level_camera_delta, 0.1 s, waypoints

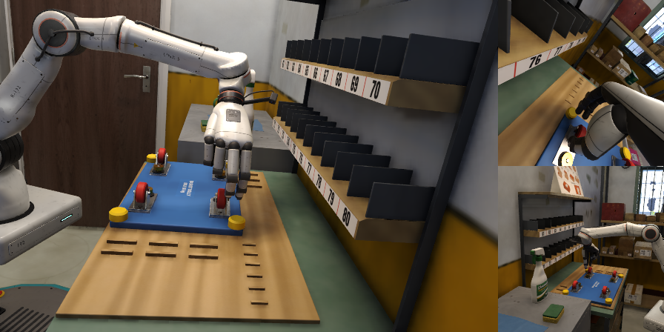R -2 315 799, -2 100 0, 12 0 -99, 54, tips 22 29 176, 34 105 178, 9 104 178, -14 57 93, -30 55 84. Base. Camera 423, 4 31 95, 99 -12 0

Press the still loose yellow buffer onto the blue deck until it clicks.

R512530480500498500501t500499500i500500500m500500500r500500500l500500500 B500501500
